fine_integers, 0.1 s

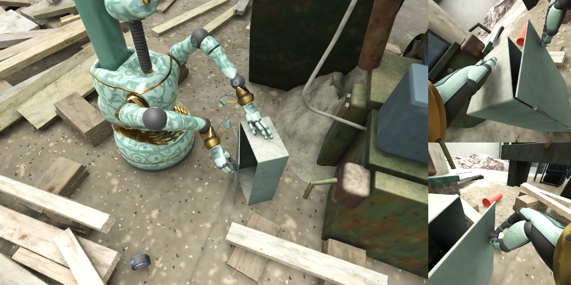R 488 -181 304, 62 19 -76, 29 -96 1, 5, tips 13 25 104, 13 48 105, 5 37 56. L 504 -7 342, 14 -8 -99, -86 49 -16, 26, tips 46 -87 62, 23 -120 79, 4 -130 81. Camera 618 -674 1131, -24 56 -80, 93 38 -1
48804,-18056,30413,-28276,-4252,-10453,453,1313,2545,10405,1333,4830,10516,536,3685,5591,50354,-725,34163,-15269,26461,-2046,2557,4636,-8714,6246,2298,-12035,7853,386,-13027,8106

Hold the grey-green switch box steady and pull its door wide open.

46074,-18413,30373,-29058,-2060,-10576,0,1488,4220,9841,1614,3298,9870,532,3682,5501,50270,-639,33966,-15339,26531,-1868,2341,4709,-8736,6254,2338,-11982,7951,287,-12577,8662
